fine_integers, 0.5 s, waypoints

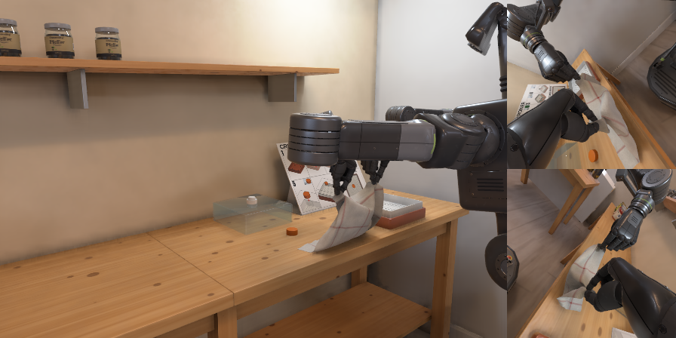R 412 74 886, 13 2 -99, -13 99 0, 0, tips 15 40 123, 17 54 124, 6 45 63, -10 43 56, -22 42 51. L 389 241 881, 20 2 -98, -13 99 0, 0, tips 15 -38 124, 17 -52 126, 7 -44 67, -10 -41 60, -21 -40 54. Base. Camera -459 1008 1156, 86 -48 -18, -50 -87 -2
41179,7418,88574,-1916,30004,144,0,1516,4040,12308,1661,5412,12395,643,4518,6271,-1045,4318,5576,-2190,4176,5124,38858,24083,88094,-1920,29317,143,0,1490,-3824,12436,1699,-5236,12573,652,-4432,6748,-1012,-4107,5986,-2118,-4003,5443,0,0,0

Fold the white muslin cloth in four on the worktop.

48696,8402,97072,-1778,27669,286,0,1565,4715,12084,1751,4813,12172,635,4442,6342,-1067,4352,5553,-2145,4171,5122,46463,25055,96598,-1681,25709,398,0,1515,-4382,12262,1746,-4757,12338,651,-4431,6756,-1027,-4107,5980,-2076,-4002,5454,-22,-2,4
